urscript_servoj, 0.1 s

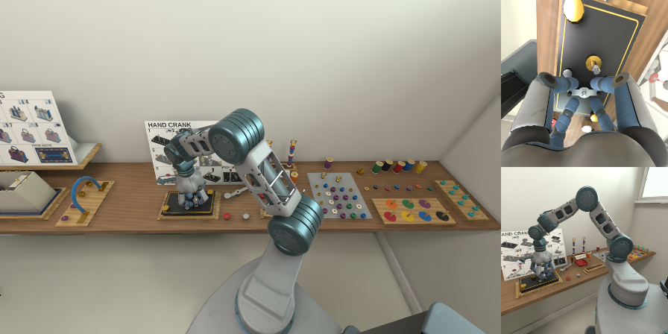R joints 71 -84 34 96 0 50 87, 521 -66 59, 0 0 -100, 27 -96 0, 36, tips 0 -28 157, 28 0 157, 0 28 157, -28 0 157. Torso joints 568. Base. Head -43 45. Camera 0 107 742, 52 -48 -71, -68 -73 0
servoj([1.2446, -1.4671, 0.5919, 1.6763, 0.0022, 0.8757, 1.5175])
rq_move(197)
set_thumb([0.000, -0.028, 0.157])
set_index([0.028, 0.000, 0.157])
set_middle([0.000, 0.028, 0.157])
set_ring([-0.028, 0.000, 0.157])
set_torso([0.568])
set_base([0.000, 0.000, 0.0000])
set_head([-0.7523, 0.7853])

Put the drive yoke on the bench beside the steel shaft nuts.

servoj([1.2494, -1.4713, 0.6026, 1.6880, 0.0036, 0.8463, 1.5136])
set_middle([0.000, 0.027, 0.157])
set_base([0.000, 0.000, 0.0001])
